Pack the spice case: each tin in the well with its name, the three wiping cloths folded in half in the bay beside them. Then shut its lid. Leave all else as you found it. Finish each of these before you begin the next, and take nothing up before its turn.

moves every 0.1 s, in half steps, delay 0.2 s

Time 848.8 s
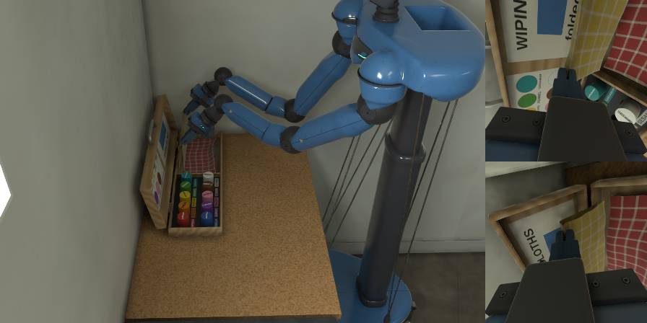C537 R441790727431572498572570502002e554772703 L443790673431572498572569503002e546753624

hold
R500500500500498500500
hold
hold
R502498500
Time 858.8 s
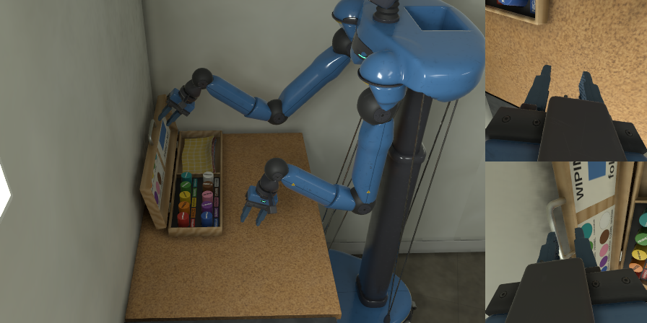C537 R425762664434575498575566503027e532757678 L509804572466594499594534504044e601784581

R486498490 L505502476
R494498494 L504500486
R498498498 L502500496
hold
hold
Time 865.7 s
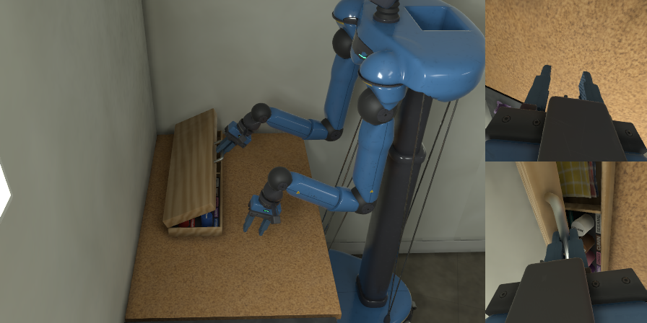C537 R481799663433574497574567503012e592784688 L510805565466594499594534504044e601784581

R514538500
R512536502
R510532502
R508532502
R506526500
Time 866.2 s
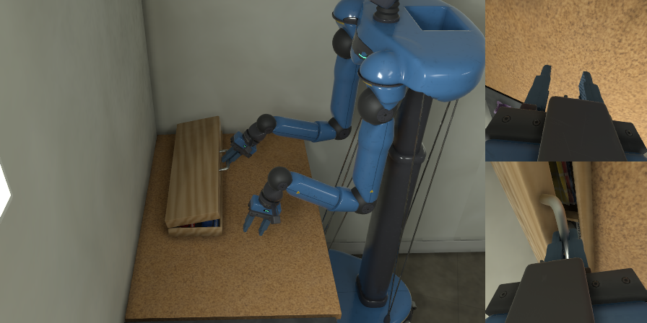C537 R485809664433574497574567503012e599784690 L510805565466594499594534504044e601784581

R506524500
R504520500
R504516502
R502512502
R502510500
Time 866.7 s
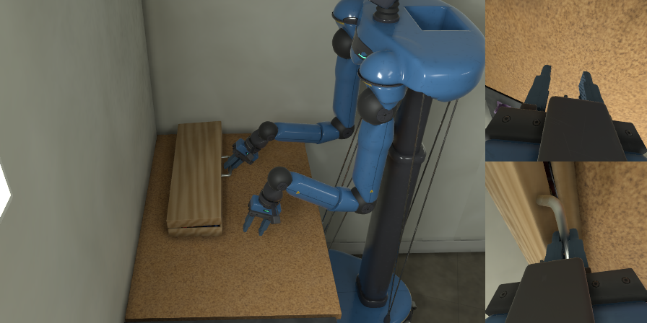C537 R486816664433574498574567503012e601783691 L510805565466594499594534504044e601784581

hold
hold
hold
R500502500
hold
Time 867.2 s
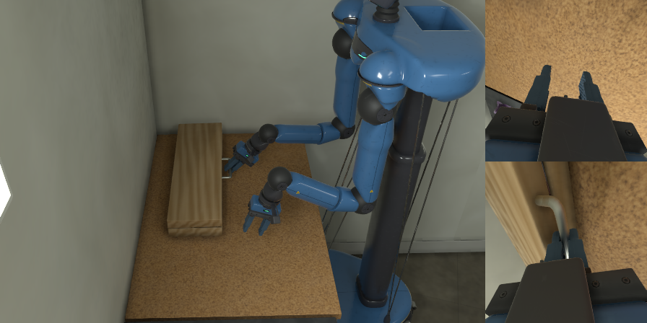C537 R487818664433574498574567503012e601783691 L510805565466594499594534504044e601784581

R500502502
R500502502
R500504500
hold
R500500500
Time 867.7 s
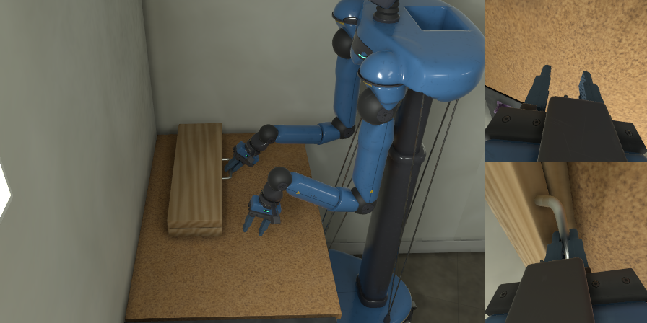C537 R487819664433574498574567503012e601783691 L510805565466594499594534504044e601784581

hold
hold
R500500500
R500502500
hold
R500504500
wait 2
R500502502500500498514
R500500502
hold
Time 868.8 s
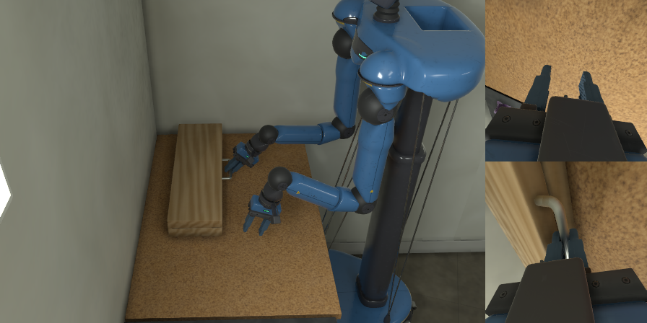C537 R487820664433574498574567503012e601783691 L510805565466594499594534504044e601784581

hold
hold
hold
hold
R502498500 L500500500500500500540
R508490498 L500500500500500500540
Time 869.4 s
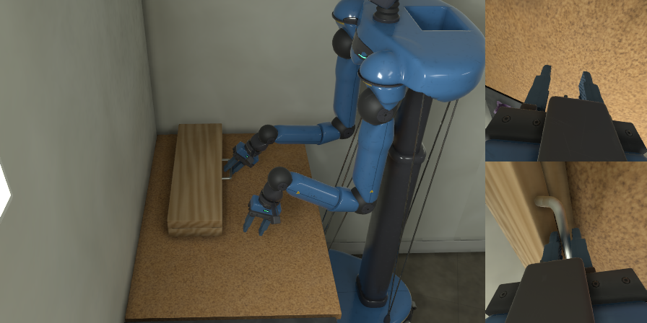C537 R487820664433575498574567503026e601783691 L510805565466594499594534504044e601784581

R516482501 L500500500500500500540
R526472501 L500498500500500500540
R532462501500500500512 L500498500500500500540
R530456501 L502500500500500500540
R528454501500500500540
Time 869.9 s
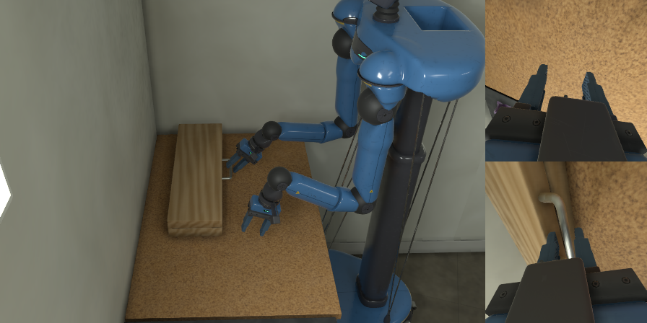C537 R493812664433575498574567503027e605783692 L510805565466594499594534504075e601784581

R526452501500500500540 L500500500
R522452501500500500540
R516462501500500500531
R512474500
R506488500
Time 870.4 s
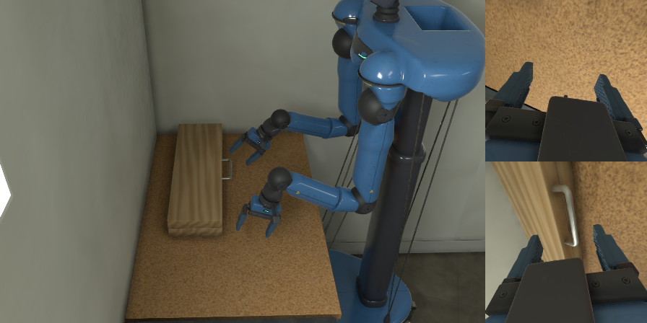C537 R498801664433574497574567503092e608783694 L510805565466594499594534504094e601784581

hold
R500500500
hold
hold
hold
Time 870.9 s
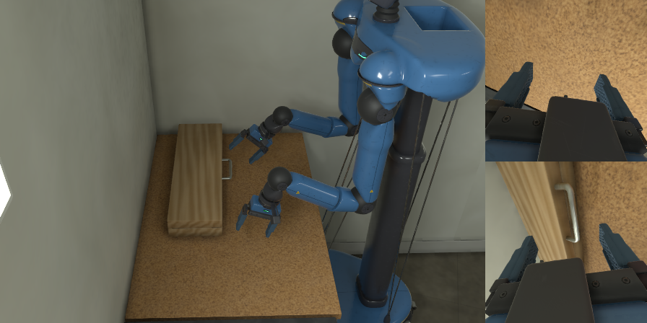C537 R499799664433574497574567503094e608783694 L510805565466594499594534504094e601784581

hold
hold
hold
hold
hold
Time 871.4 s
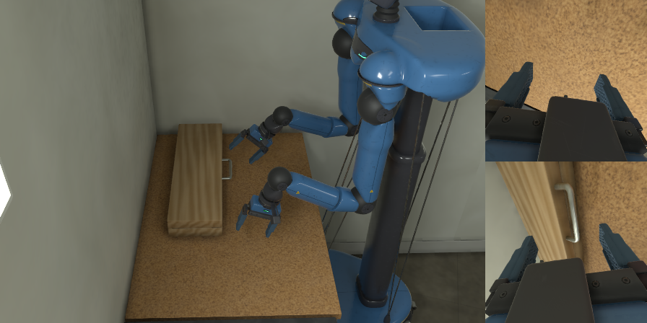C537 R499799664433574497574567503094e608783694 L510805565466594499594534504094e601784581

done
